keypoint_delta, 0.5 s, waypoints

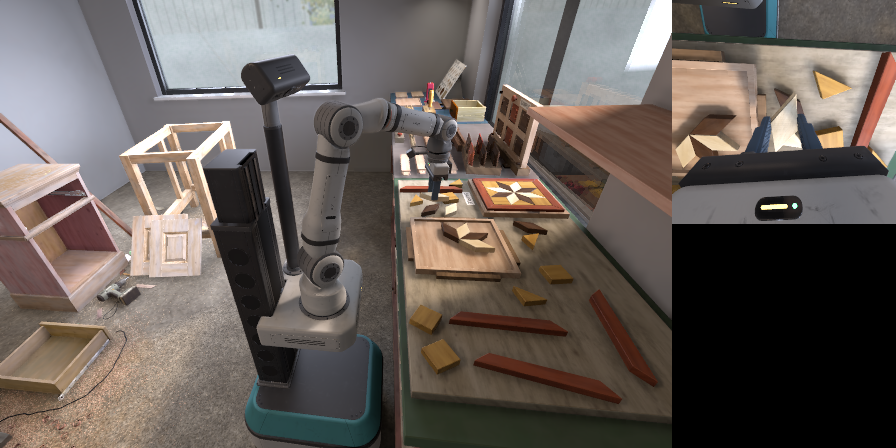R 303 523 981, -1 100 1, 0 -1 100, 37. Base. Camera 630, -3 54 84, 100 5 0

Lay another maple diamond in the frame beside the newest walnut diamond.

R488513380496499509505499489
